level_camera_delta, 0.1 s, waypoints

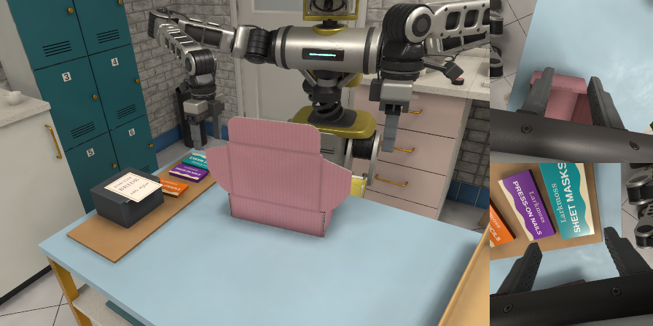R -128 438 888, -1 100 -7, 56 6 83, 75. L 255 327 616, -3 100 -8, -40 -9 -91, 41. Base. Camera 534, -3 50 86, 100 6 0

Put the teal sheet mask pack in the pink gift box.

R480520515500499500492 L499500500500501500500 B501500500
